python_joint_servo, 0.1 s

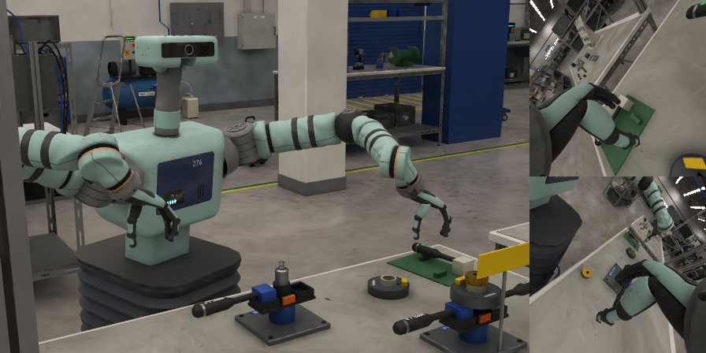R joints 68 121 -54 130 163 -68 -34, 319 -297 208, 0 0 -100, 31 95 0, 61, tips 12 2 105, 18 76 106, 3 76 105. L joints 97 58 -88 81 103 -109 140, 610 301 125, -1 -1 -100, -50 -87 1, 63, tips 13 -1 104, 18 -76 105, 3 -77 105. Torso joints 252. Base. Camera 1329 -1124 638, -64 74 -23, 76 65 -1
right.servo_j([1.188, 2.120, -0.937, 2.265, 2.851, -1.195, -0.591])
right.gripper.move(0.061)
right.move_thumb(0.012, 0.002, 0.105)
right.move_index(0.018, 0.076, 0.106)
right.move_middle(0.003, 0.076, 0.105)
left.servo_j([1.693, 1.019, -1.530, 1.421, 1.789, -1.906, 2.437])
left.gripper.move(0.063)
left.move_thumb(0.013, -0.001, 0.104)
left.move_index(0.018, -0.076, 0.105)
left.move_middle(0.003, -0.077, 0.105)
torso.move(0.252)
base.move(0.000, 0.000, 0.000)

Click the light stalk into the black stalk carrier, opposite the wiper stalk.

right.gripper.move(0.062)
right.move_thumb(0.013, 0.002, 0.105)
right.move_index(0.018, 0.076, 0.105)
left.servo_j([1.640, 0.992, -1.541, 1.216, 1.761, -1.879, 2.416])
left.gripper.move(0.064)
left.move_index(0.018, -0.077, 0.105)
left.move_middle(0.003, -0.078, 0.105)
